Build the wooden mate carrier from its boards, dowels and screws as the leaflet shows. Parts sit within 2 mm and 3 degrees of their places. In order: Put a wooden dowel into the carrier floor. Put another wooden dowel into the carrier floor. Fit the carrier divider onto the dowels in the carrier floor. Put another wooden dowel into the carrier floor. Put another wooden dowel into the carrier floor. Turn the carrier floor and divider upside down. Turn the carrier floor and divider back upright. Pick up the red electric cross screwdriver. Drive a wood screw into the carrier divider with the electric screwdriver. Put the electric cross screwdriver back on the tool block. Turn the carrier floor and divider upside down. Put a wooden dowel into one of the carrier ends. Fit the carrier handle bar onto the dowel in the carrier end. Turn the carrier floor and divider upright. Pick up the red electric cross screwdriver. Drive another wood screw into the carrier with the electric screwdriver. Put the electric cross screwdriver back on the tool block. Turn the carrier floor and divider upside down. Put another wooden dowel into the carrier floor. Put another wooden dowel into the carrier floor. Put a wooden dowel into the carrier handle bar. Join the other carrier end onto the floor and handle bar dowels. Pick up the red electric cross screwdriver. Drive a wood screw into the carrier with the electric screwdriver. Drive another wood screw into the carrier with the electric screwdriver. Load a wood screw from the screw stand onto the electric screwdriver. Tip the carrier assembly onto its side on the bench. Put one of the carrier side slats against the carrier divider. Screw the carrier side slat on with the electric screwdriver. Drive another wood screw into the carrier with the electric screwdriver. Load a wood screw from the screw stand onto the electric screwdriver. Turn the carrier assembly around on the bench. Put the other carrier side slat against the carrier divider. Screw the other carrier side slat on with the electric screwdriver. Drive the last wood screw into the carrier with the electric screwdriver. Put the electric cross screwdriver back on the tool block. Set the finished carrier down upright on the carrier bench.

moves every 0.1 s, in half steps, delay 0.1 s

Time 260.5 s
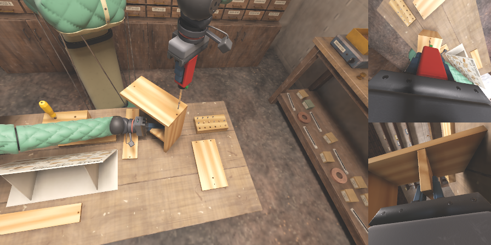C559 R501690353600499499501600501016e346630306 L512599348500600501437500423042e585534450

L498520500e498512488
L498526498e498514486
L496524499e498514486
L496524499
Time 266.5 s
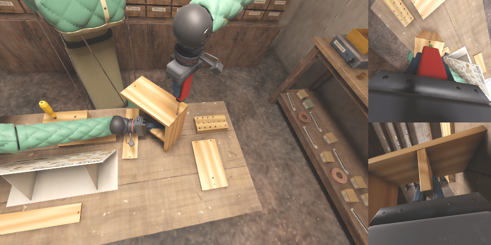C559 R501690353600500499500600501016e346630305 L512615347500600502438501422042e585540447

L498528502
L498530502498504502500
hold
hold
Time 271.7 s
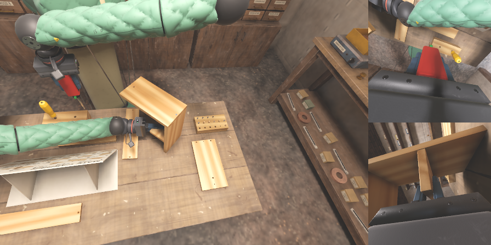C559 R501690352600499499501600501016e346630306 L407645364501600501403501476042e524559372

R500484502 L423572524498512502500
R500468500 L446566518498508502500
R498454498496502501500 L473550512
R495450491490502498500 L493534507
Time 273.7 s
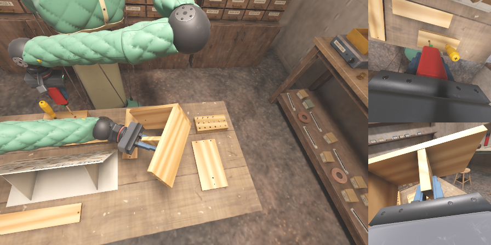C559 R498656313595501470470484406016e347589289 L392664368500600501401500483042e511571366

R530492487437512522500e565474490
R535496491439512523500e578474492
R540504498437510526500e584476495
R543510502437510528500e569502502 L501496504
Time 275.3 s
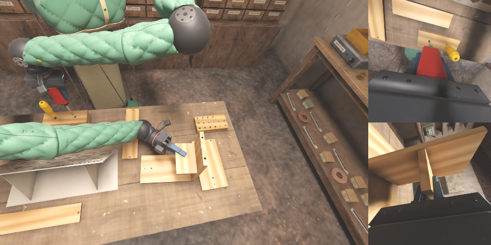C559 R524680315586501448500400498016e392599295 L392664368500600501401500483042e510571366

R501500504
hold
hold
hold
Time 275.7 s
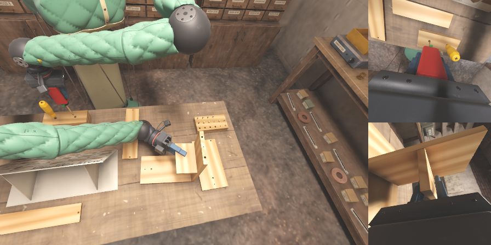C559 R524680315586500448500400499040e393600295 L392664368500600501401500483042e511571366

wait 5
L501496504
hold
hold
L501494504
hold
hold
hold
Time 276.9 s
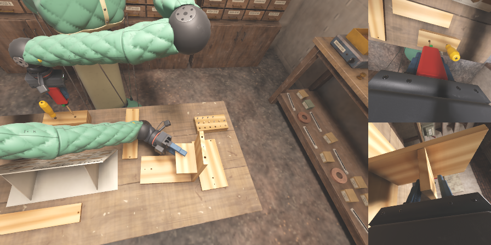C559 R524680315586500448500400499040e392600295 L392664368500600501401500483042e511571366

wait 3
L503506504500500498500
L503516504
L501518504
L500512502
L500510502
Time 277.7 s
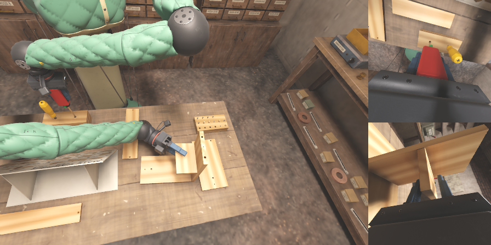C559 R524680315586500448500400499040e392600295 L392668368501600501401501483042e510573366

L501508504
L501504504
hold
hold
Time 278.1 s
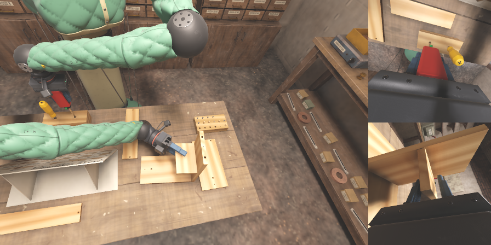C559 R524680315586500448500400499040e392600295 L392670368500600501401501483042e510575366

hold
L501518504
L501542504
L501558504
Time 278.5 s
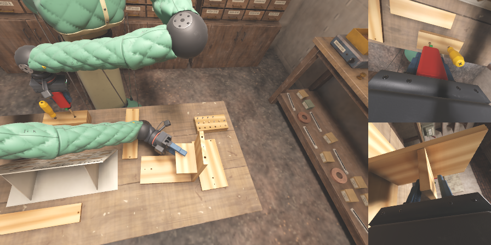C559 R524680315586500448500400499040e392599295 L392671368501600500401501483042e509575366

L502580502
L502554500
L500524502
hold
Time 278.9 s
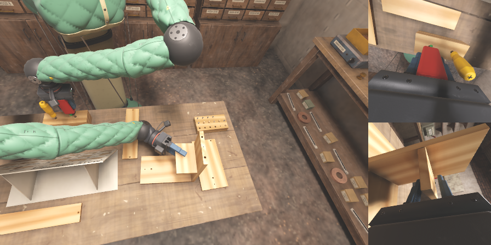C559 R524680314586500448500400499040e392600295 L392684368500600502401501483042e508583367

L501500504498500500524
hold
hold
hold
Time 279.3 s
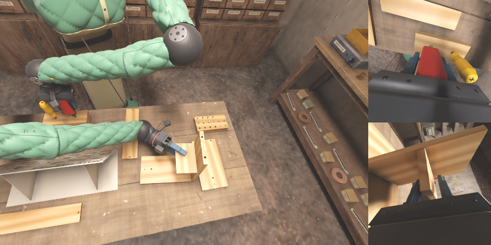C559 R524680315586500448500400499040e392600295 L392684368500600501401501483066e508583367

R498498502
R487498510
R471498521
R447498536
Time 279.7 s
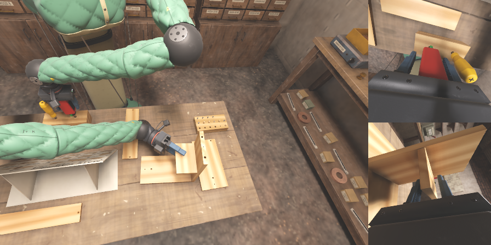C559 R521680316586500448500400499040e391600295 L392684368500600501401500483066e508583367

R428496547e463504493
R427494551504498501500e460498492
R438488548513494504500e458488488
R456482543530488512500e450462479
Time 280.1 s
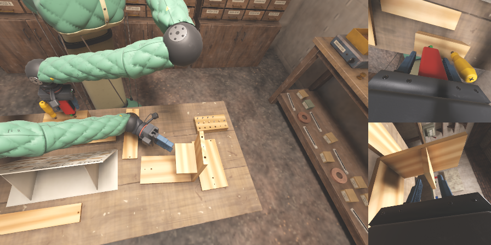C559 R507679326587504450502400495040e382599293 L392684368500600501401501483066e508583367

R470472543547480519500e440440475 L501494504
R480462539560474525500e413430473 L501480504
R484458539565468531500e415416474 L500464502
R485452535568462532500e432390476 L500432502
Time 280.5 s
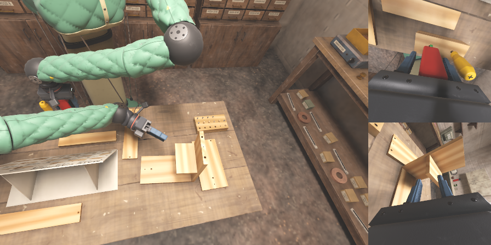C559 R501674333590534472522411460040e367586288 L392680368500600501401500483066e509581367

R486448530566458533500e465364481 L500408502
R485444524560456535500e488350488 L503402504
R485442518554454538500e512344496 L507414503500500500460
R485440506544456540500 L521438503500498500460
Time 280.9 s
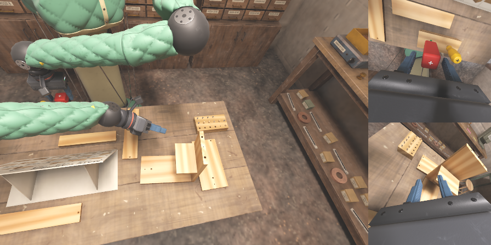C559 R498664338580558518555443439040e364557285 L393663368500600501401500483066e512570367

R484440498532460538500 L537458503500494500460
R482442491520464537500 L559474505500492500471
R479444479506468540500e589348543 L592486506500490500500e590476545
R477444467492474542500e593350555 L620496506500488498500
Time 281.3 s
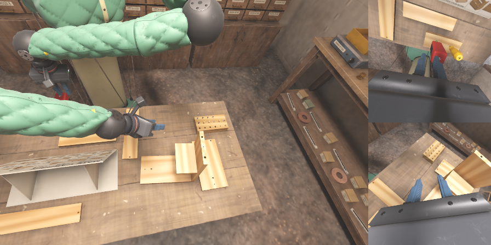C559 R493653336555570545581470449040e377524291 L404657368500600501402500478020e524565372

R478452459480484541500e570384550 L632504506500486498500
R477460455474492540500e544422540 L630508507500486500500
R473464443466500542500e529442532 L628512507500486500500
R472466431462504542500e529452530 L626514505500486498500
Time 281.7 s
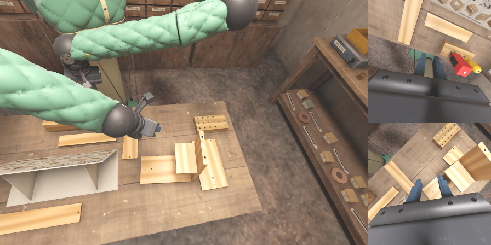C559 R489645327529589535590487459040e386503301 L432659369500600501405500469020e547561389

R467466416456512541500e528462526 L628518505500486498500
R465470404456516541500e522480515 L632520504500488500500
R461474391461516534500e488518488 L640520505500486500500
R461482387473514522500e449562457 L641520507500486500500
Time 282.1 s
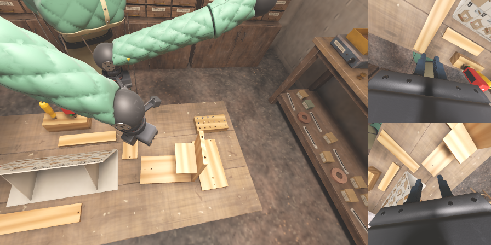C559 R481640308505600507588498453040e387496304 L459663370500600501409500460020e567559410

R460494395486508512500e425590443 L636522506500486498500
R464500410e427596446 L634522502500486498500
R470504436e443588458 L636526504500486498500
R482502462e461570469 L634524504500486498500
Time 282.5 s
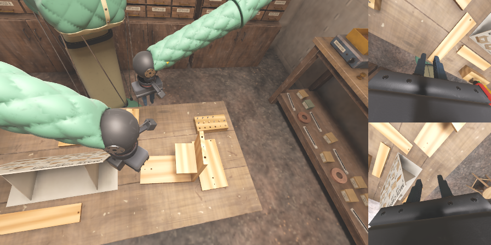C559 R475640289500600501587500450040e370511294 L488668370500600501413500450020e581558435

R492498485e485548482 L635524508500486498500
Re503526491 L639524507500486500500
R503496504498500500500 L639526507498486500500
L641528507498486498500
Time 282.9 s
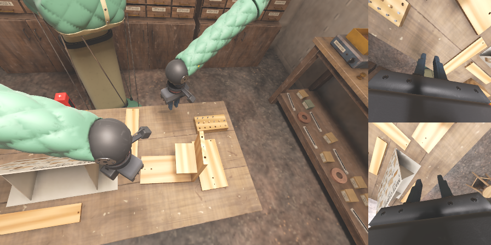C559 R474640287500600500587500450040e366515293 L517674371500600501419500442020e589558455

L634530506500488498500
L636530502500486498500e512510553
L634530502500486500500e509506545
L634530502500486498500
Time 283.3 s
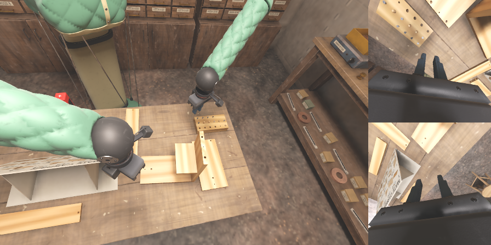C559 R474640287500600500587500450040e366515293 L545681372500600500424500435020e592559470

L634534504500486498500
L630536505500486498500
L624542506500486498500e501524504
L610546504498488498500e497528490
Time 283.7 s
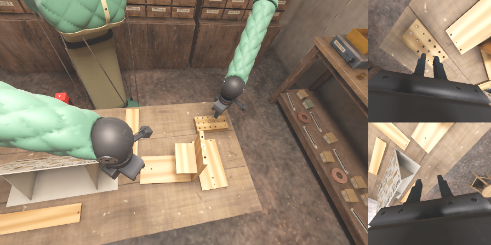C559 R474640287500600500587500450040e366516293 L573689373500600501431501427020e593563477

L581550500498490498500e496532476
L553552500e494538473
L520552501500498498500e493544469
L506534499e494530473
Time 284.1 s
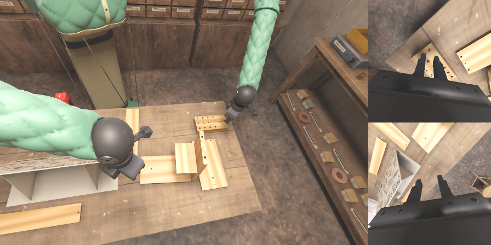C559 R474640287500600500587500450040e367515293 L586700373500600500435500424020e592568476

L496522503e495520468
Le497512478
L496494501500500500500
hold
